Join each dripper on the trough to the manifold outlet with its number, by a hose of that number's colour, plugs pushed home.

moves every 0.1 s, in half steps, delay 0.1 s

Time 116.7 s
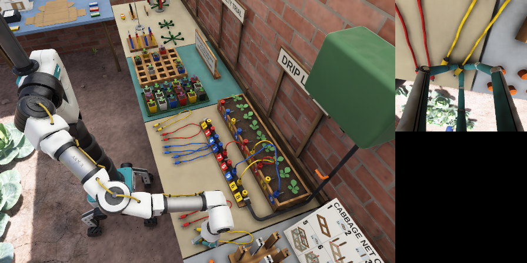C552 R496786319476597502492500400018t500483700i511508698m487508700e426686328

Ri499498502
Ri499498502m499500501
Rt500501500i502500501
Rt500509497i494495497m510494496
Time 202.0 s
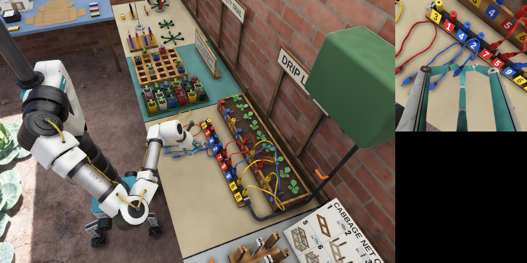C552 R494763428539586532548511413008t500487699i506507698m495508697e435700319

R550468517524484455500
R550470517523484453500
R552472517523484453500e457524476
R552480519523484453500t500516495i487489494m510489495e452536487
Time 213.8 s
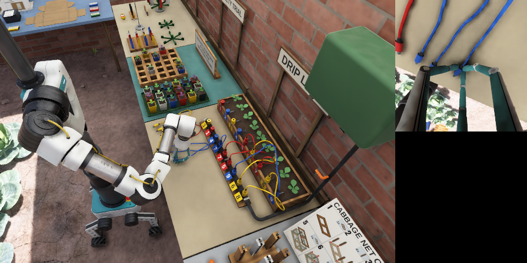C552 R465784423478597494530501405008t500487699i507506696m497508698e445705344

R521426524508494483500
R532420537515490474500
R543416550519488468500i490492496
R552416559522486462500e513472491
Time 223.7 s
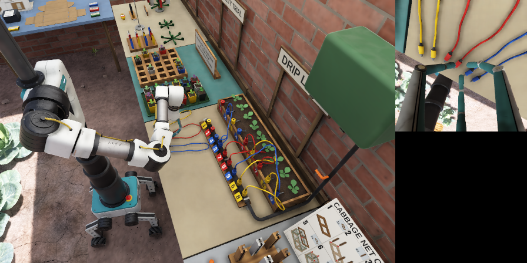C552 R451777459477597490538500408033t500477699i520512700m480512699e451701376

hold
hold
hold
hold
R496506500
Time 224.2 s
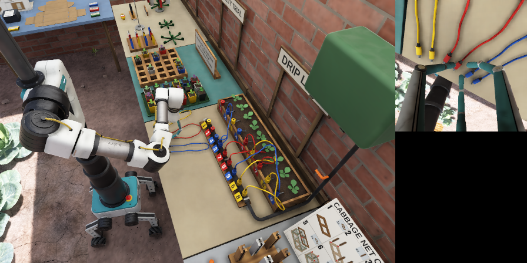C552 R451778459478597491539500408033t500477699i520512700m480512699e451702376

R494514501
R490526501
R490534499
R488536499
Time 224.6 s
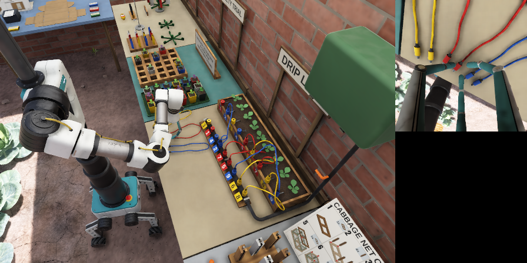C552 R450781459478597491538500408033t500477699i520512700m480512699e450703376

R490534497
R490528499
R492520501
R494512501
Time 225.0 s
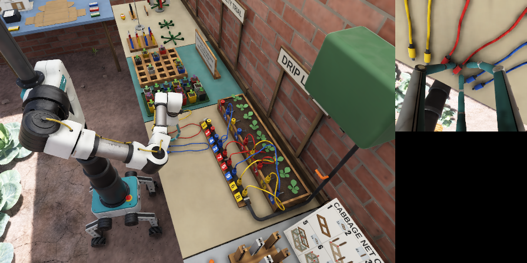C552 R450786459478597491539500408032t500477699i518512698m480512699e448705376

Ri502500501
Rt500504501i499498502m504497500
hold
Rt500505500i500498502m504497500
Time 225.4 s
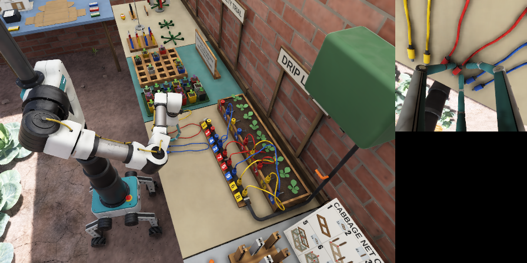C552 R450786459479597491539500408025t500480700i515511698m483510700e448705376

Rt500506500i500498502m504497500
Rt500506500i500498502m504497500
Rt500505500i500498502m504498500
Rt500500499i500498502m500500499
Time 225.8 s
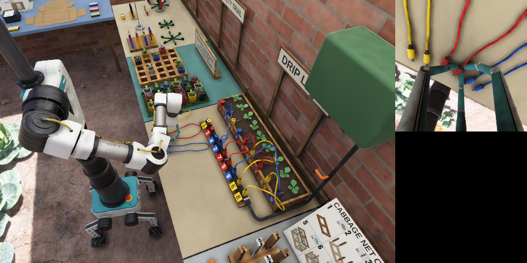C552 R450786459478597491539500408017t500485700i512509698m487508700e448705376

Rt500502499i503500501m502499499
Rt500510497i495495498m511493496
Rt500518494i486490494m520488492
Rt500523491i479486490m526484488
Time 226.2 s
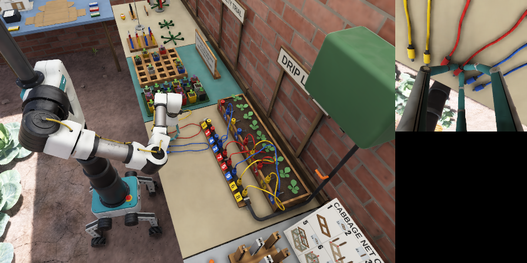C552 R449787459478597491539500408011t500486699i508507697m492508698e448705376

Rm522484489
Ri484487492
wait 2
R498494498
R498484498
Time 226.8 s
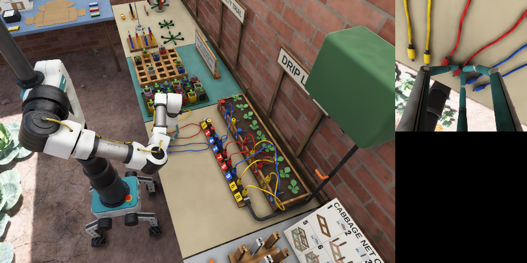C552 R449787459478597491539500408007t500487699i506507696m497508697e448706375

R502468500500498496500
R510450501503498492500t500518494i487489494m513486493e517476486
R523444504510494481500t500515495i491491496m509488495
R536446502515492472500
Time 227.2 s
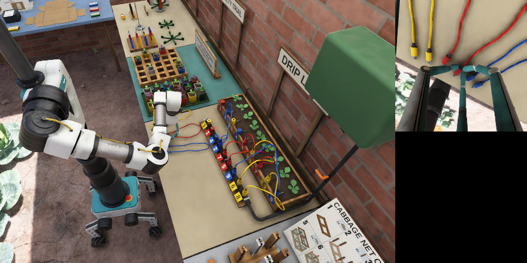C552 R451780459483598493540501408008t500487699i506507697m497508697e450703374

R547450503520490464500i490491496
R555454502522490460500
R559458502524488455500
R561460504525488453500e496502442
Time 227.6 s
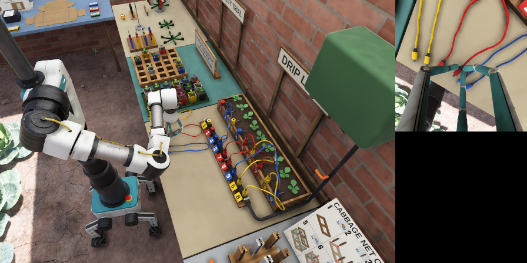C552 R460774460501600503545502411008t500487699i506507697m496508697e452700366

R561462504525488453500e478528442
R561462504525488453500e462550444
R561462504525488453500e448564447
R563464504525488453500t500517494i488491494m511488494e446560447
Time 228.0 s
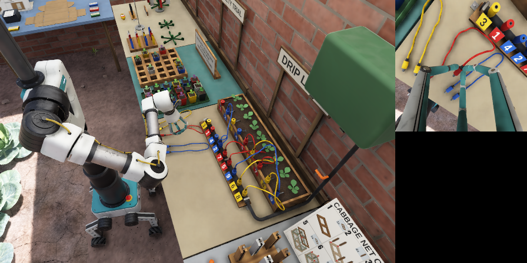C552 R471768461524595518551503414008t500487699i506507697m496508697e447706358

R562464502525488451500t500519494i486489493m514487493e442558448
R562466502525488451500t500521492i483488491m516485491e448548445
R562466502525488451500i482487491m517484491
R565466503525488451500t500518493i486489493m513486493
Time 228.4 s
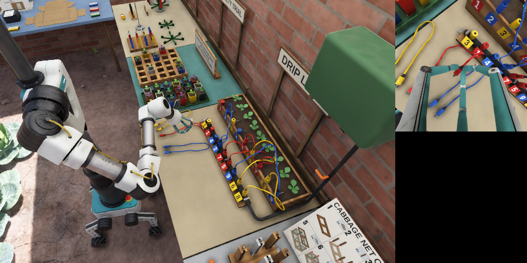C552 R483762462545583532557501418007t500487699i506507697m497508697e440714350

R565468503525488451500t500516495i489490495m511488495e452532449
R567470503525488453500t500515495i490491495m510489495e445536453
R567478505527488453500t500517494i487490494m512487494e438544460
R569484507527488451500t500520493i485488492m515486492e427552471
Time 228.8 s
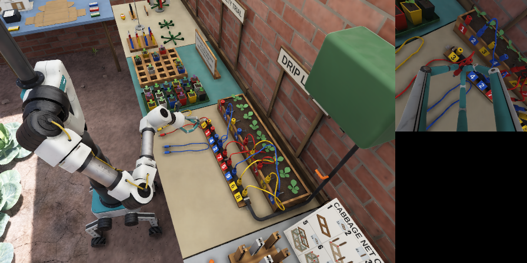C552 R495756464561565546562497421008t500487699i506507697m497508697e433718343

R571498509527488451500t500522492i482487491m517484491e410566489
R572506513525488451500e397580511
R570514513523488453500t500521492e389584534
R566522511522488458500e385584556
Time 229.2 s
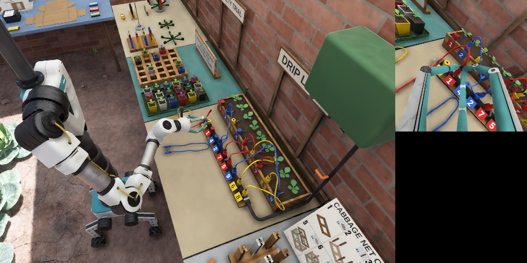C552 R507755467571541557565492425007t500487699i506507697m497508697e419729343

R553532509517492466500e391574570
R537540506511494475500e400564579
R521540504e421546569
R508534503t500515495i489492495m509489495e443532552
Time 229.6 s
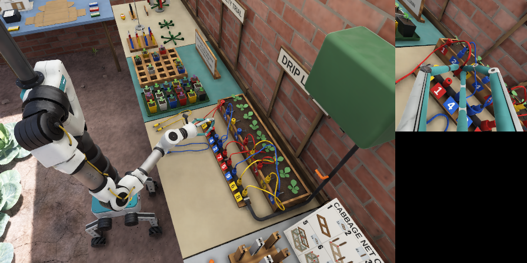C552 R515759468573526563567488427007t500487699i506507697m497508697e404739353

R504520502e467518532
R500510502502500498500e484508516
Re493502507
hold
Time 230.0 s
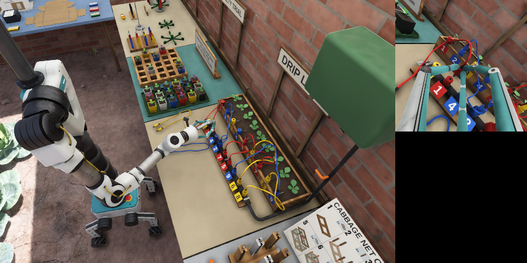C552 R515762468574524563567488427008t500487699i506507697m497508697e400741357

hold
hold
R498502502502500502500t500518494i486490493m512487493
R496506502t500519493i484488492m515485492
R496514502504502502500t500520493
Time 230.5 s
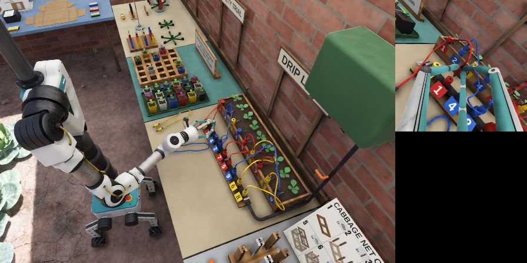C552 R515762468574524563567488427008t500487699i506507697m497508697e400741358

R494520503504502502500i483488492
R496524502
R496524500
R498524498
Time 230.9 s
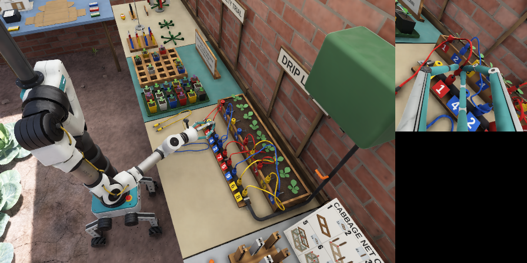C552 R515765468574523563566490426007t500487699i506507697m497508697e395743362

R498526496
R500530496t500521492i481487490m516484491
R497536494t500524490i478485488m519482489
R499538492t500527489i474484486m521481487
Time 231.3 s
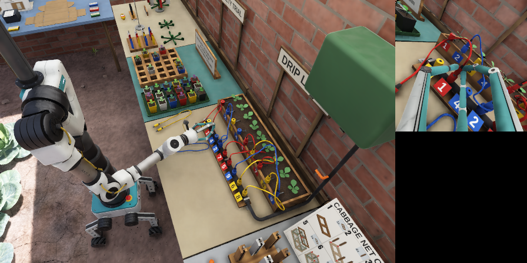C552 R515768468574522564567490426008t500487699i507507697m498508697e392744366

R499540490t500528488i471483484m521480486
R501540488i473483486m522480486
R501534486
R500534484
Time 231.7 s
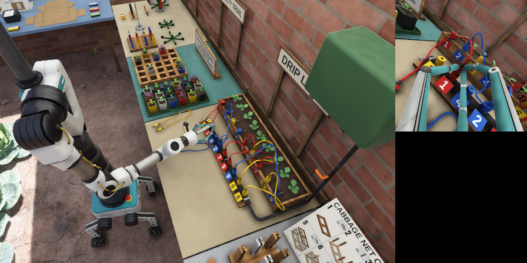C552 R515770468574521564567491426008t500487699i509506697m501508696e390745369

hold
hold
hold
R501520490
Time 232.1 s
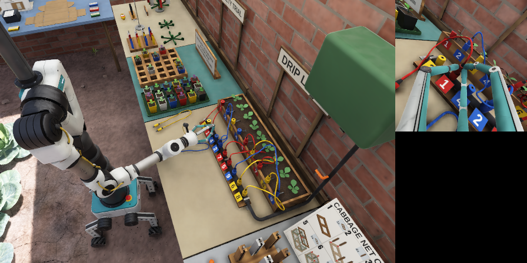C552 R515770468574520564567491426010t500487699i511506698m503508696e390745369

R499512494t500521492i477487490m514486491
R500504498t500507497i492495497m505495497
R498498502t500499500i501500500m499500500
R498496502t500499500i501501500m498501500
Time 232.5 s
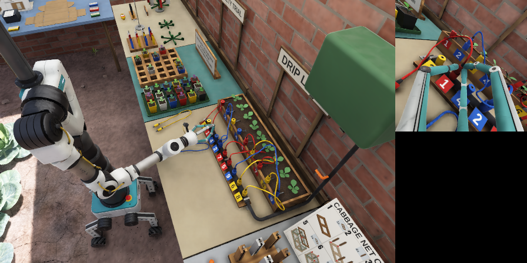C552 R514771467574522564567491426012t500485699i513506698m503508695e391744367

R498494504t500499500i500501500
Rt500499500i501501500m498502501
Rt500495500i505503500m492503501
Rt500491500i508505500m484504502
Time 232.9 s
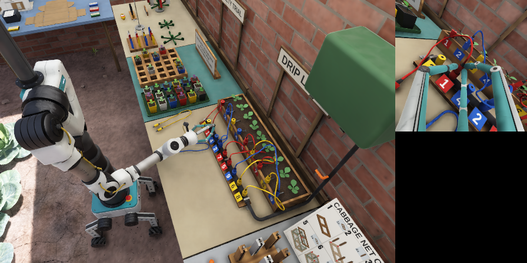C552 R515770468574523563566491426017t500482699i515508698m499510696e392744366

Rt500494500i506504501m484502502
Rt500498500i502501501m488501502
Ri499500501
R496498500m497500501
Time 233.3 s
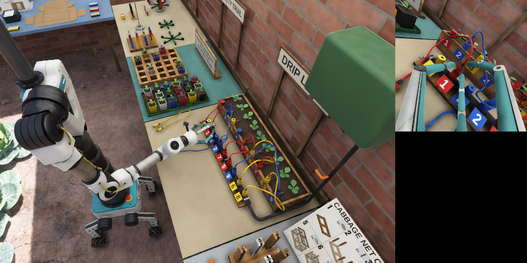C552 R515770468574523563566490426033t500476699i521512699m482512699e392744366

R491496495
R483492488
R469486477498500502500m499500500
R459476470495500507500e526484403
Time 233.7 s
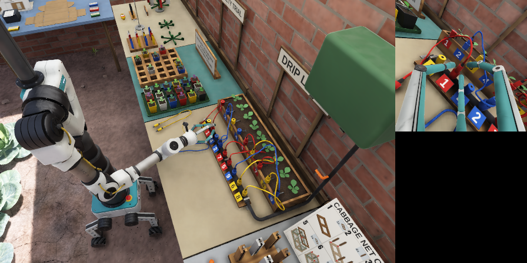C552 R513769466574523563566490426034t500476699i520512700m480512699e391744363

R456468466490502515500
R458462468482504524500
R465462471477504535500
R465466475472504541500e628418412
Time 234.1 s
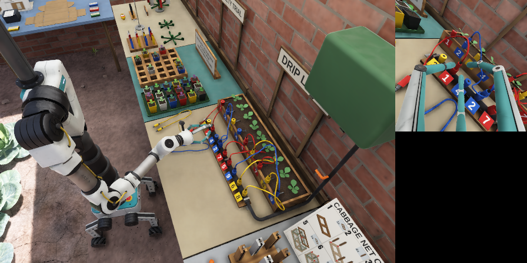C552 R507764461572534560566492425034t500476699i520512700m480512699e403738345

R466470483470504543500e621422447
R465472494469504545500e611430481
R467474507468504543500e600442516
R468474521466506544500e593452545
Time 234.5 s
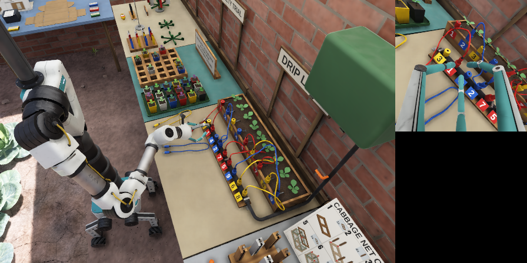C552 R502762458563558551565495424034t500476699i520512700m480512699e420727339

R467478534466506544500
R468478540469506545500
R470482543469504545500
R472482543468504543500
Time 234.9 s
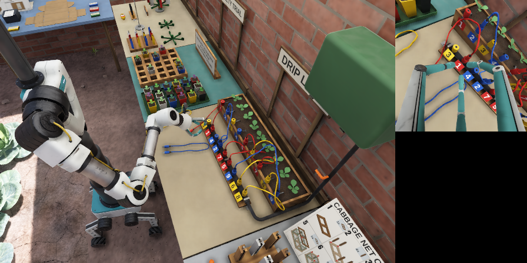C552 R497760462549578538564497423034t500476699i520512700m480512699e432722351

R474490541468504543500e561458604
R476498541468506543500e553458607
R478508538470506543500e545458606
R480518536470506543500e535458609
